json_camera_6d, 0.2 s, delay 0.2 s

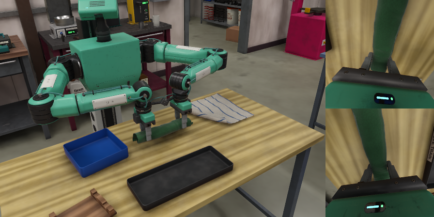R -73 115 1208, 5 88 47, 49 39 -78, 43. L 84 67 1285, 5 88 47, -50 -38 78, 43. Base. Camera 736, -4 -88 -48
{"right": {"position": [-0.073, 0.115, 1.208], "rotation": [0.870, -0.270, 0.412, 0.490, 0.392, -0.779], "gripper": 0.043}, "left": {"position": [0.084, 0.067, 1.285], "rotation": [-0.865, 0.273, -0.422, -0.500, -0.382, 0.777], "gripper": 0.043}, "base": [0.000, 0.000, 0.000]}

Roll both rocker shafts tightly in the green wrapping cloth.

{"right": {"position": [-0.085, 0.135, 1.250], "rotation": [0.872, -0.272, 0.408, 0.487, 0.396, -0.778], "gripper": 0.039}, "left": {"position": [0.071, 0.089, 1.326], "rotation": [-0.864, 0.274, -0.423, -0.502, -0.383, 0.776], "gripper": 0.039}, "base": [0.000, 0.000, 0.000]}
